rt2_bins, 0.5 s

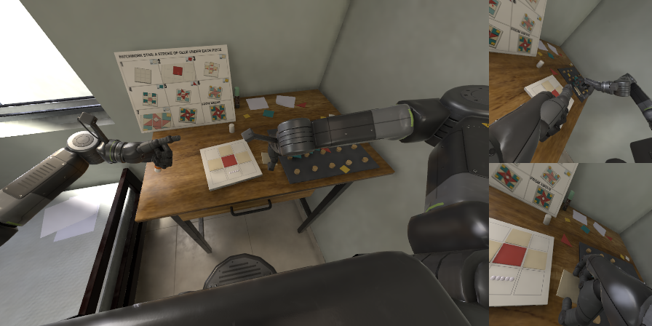R 402 -160 1029, -2 10 -99, 96 -27 -4, 28, tips 16 18 107, 16 77 107, 6 45 65, -10 42 57, -22 42 52. L 372 133 1109, -71 -69 -17, -71 68 20, 0, tips 54 -100 78, 23 -47 56, 6 -37 55, -11 -35 50, -28 -39 63. Base. Head -10 52. Camera 66 -13 1470, 60 -11 -79, -17 -98 0

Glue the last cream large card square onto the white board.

0 133 197 112 118 122 173 219 128 128 128 128 128 128 128 128 128 128 128 128 128 128 128 128 129 128 128 128 128 255 128 128 128 128 128 128 128 128 128 128 128 128 128 128 128 128 128 128 128 128
